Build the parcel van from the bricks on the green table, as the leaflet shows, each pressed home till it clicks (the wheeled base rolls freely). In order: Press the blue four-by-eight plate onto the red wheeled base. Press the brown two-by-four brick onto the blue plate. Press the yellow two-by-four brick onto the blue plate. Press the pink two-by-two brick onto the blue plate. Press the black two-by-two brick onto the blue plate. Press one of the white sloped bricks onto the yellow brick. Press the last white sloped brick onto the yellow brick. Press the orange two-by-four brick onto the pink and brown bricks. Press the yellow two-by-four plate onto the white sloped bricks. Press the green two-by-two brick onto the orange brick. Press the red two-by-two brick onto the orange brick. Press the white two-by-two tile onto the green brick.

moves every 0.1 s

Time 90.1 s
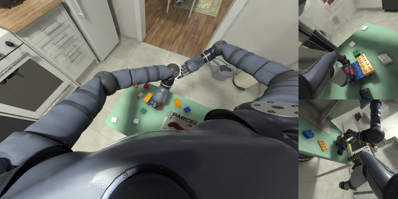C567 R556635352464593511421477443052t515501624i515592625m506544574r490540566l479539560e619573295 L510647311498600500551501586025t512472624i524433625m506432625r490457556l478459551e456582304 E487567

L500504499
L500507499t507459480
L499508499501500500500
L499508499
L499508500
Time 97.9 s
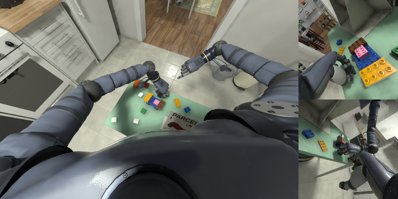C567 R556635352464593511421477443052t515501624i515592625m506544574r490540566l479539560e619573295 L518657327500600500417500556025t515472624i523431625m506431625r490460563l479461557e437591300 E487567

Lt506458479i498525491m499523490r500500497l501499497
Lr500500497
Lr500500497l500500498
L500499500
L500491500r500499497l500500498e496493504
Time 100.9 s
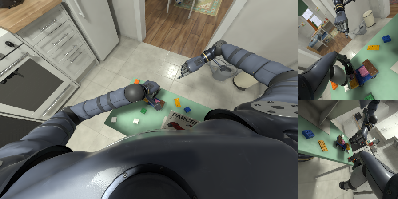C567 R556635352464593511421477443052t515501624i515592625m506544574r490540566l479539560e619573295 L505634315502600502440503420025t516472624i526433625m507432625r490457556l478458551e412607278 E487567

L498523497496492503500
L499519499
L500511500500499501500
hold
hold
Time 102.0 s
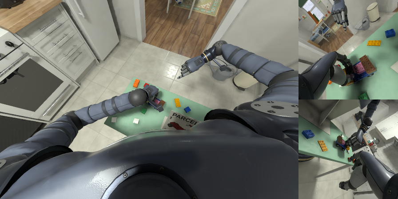C567 R556635352464593511421477443052t515501624i515592625m506544574r490540566l479539560e619573295 L504642314501600501446501416025t516472624i526433625m507432625r490457556l478458551e413611273 E487567

L500503500
L499502500
hold
L500500499
L501500499
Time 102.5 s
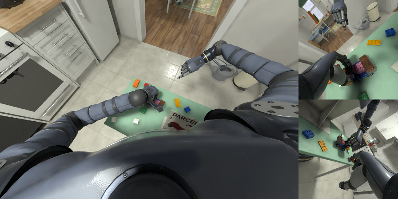C567 R556635352464593511421477443052t515501624i515592625m506544574r490540566l479539560e619573295 L504643314501600501446501416025t516472624i526433625m507432625r490457556l478458551e413611273 E487567

hold
L499501501
L499501501
L500502500
L501504499
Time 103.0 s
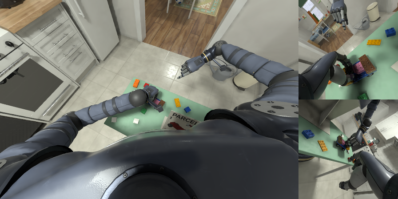C567 R556635352464593511421477443052t515501624i515592625m506544574r490540566l479539560e619573295 L504644314501600501446501416025t516472624i526433625m507432625r490457556l478458551e413611273 E487567

L500506499
L500506499
L500505500
L500504500e499498502
Li495525491m498522490
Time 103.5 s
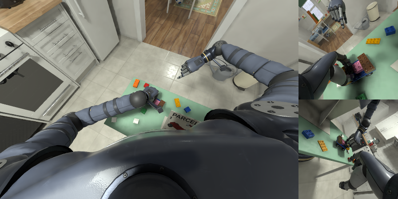C567 R556635352464593511421477443052t515501624i515592625m506544574r490540566l479539560e619573295 L504646314501600501446501416025t516472624i526433625m507432625r490457556l478458551e413612272 E487567

L499501501
L498501501
L498500500
L499500499
L501500498
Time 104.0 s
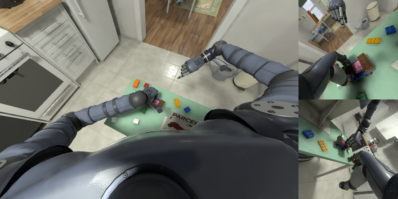C567 R556635352464593511421477443052t515501624i515592625m506544574r490540566l479539560e619573295 L504647314501600501446501416025t516472624i526433625m506432625r490457556l478458551e412611272 E487567

hold
L501500499
L501500500
L501500501
hold
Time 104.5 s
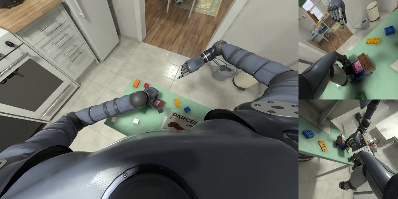C567 R556635352464593511421477443052t515501624i515592625m506544574r490540566l479539560e619573295 L504647314501600501446501416025t516473624i526433625m506432625r490457556l478458551e413612272 E487567

L500500502
L499500502
L499501500
L499502499
L500504499
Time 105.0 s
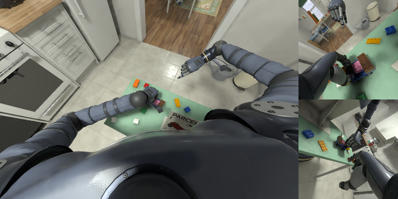C567 R556635352464593511421477443052t515501624i515592625m506544574r490540566l479539560e619573295 L504647314501600501446501416025t516472624i526433625m506432625r490457556l478458551e413611272 E487567

L500506499499500501500
L499508499
L499509500
L499509500
L499508499499500501500
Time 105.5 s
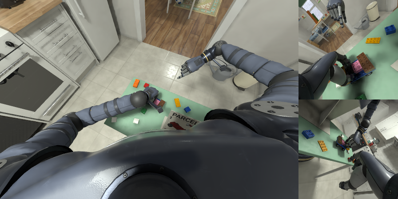C567 R556635352464593511421477443052t515501624i515592625m506544574r490540566l479539560e619573295 L505648315501600501445501416025t516473624i526433625m506433625r490457556l478458551e413612273 E487567

hold
hold
L498507500
L498505500
L498503499
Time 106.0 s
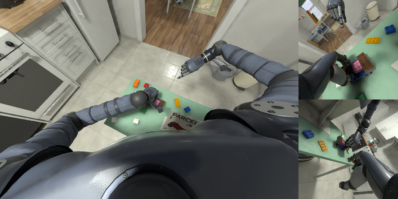C567 R556635352464593511421477443052t515501624i515592625m506544574r490540566l479539560e619573295 L504648315500600500445500416025t516473624i526433625m506433625r490457556l478458551e413612273 E487567

L499501499500500500500t506457479i495525490m499521491
hold
hold
hold
hold
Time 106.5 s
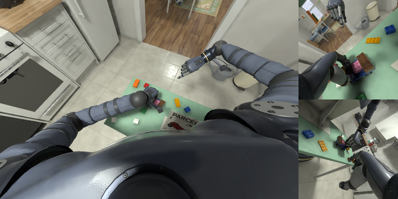C567 R556635352464593511421477443052t515501624i515592625m506544574r490540566l479539560e619573295 L504648314500600501445501416025t515473624i524433625m505432625r490457556l478458551e413612272 E487567

Lt505462483i496522492m500518492
Lt502483495i498509497m500508497
Lt500501500i501500500m500499500
Lt500502500i501498500m499498500
Lt500503500i501497500m500497500
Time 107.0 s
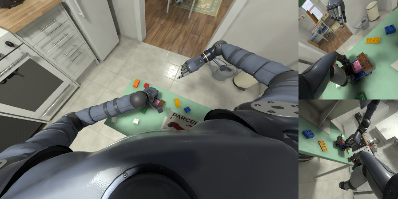C567 R556635352464593511421477443052t515501624i515592625m506544574r490540566l479539560e619572295 L504648314500600501445501416030t515475624i524430626m505430625r490457556l478458551e413612272 E487567

Lt500503500i500497500m500497500
Lt500510500i500492500m500491500r500500503l500501503
Lt500507500i499494500m500493500r500501504
Li499497500m500498500r500502507l501502506
Ll500501503
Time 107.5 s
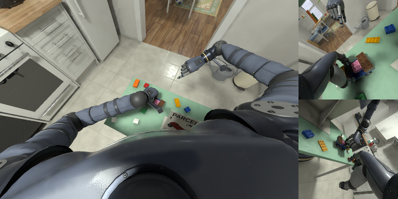C567 R556635352464593511421477443052t515501624i515592625m506544574r490540566l479539560e619573295 L504648314500600500445500416045t515483624i524423625m506423625r490459562l478460556e413612272 E487567

Li500501500m501502500r500500503l500500503
L500494500t500499500r500500502l500500502
L500487500r500500502
L500483500
L500485500r500500502l501500501
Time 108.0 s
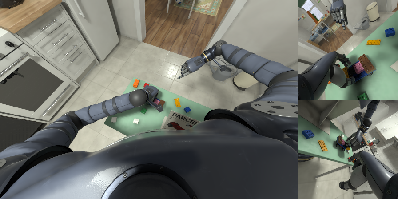C567 R556635352464593511421477443052t515501624i515592625m506544574r490540566l479539560e619573295 L504643314500600501445501416043t515482624i524424625m507424625r490459565l478460558e413611273 E487567

L500490500
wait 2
Ll500501501
hold
Lt500502501i499497501m500502499
Lt500510502i498488502m499516490
Lt500521500i495478500m498526475
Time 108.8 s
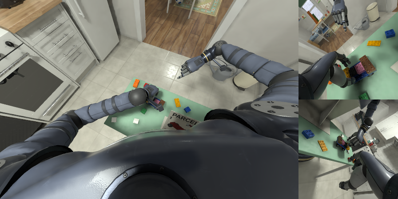C567 R556635352464593511421477443052t515501624i515592625m506544574r490540566l479539560e619573295 L504641314500600501445501416046t515485625i523419627m506429623r490459566l479461560e414611274 E487567

Lt500525498i494476497m499528460
Lt501520497i494483496m502516465
Lm502506477
Lt500504499m500502492
Lm500500495
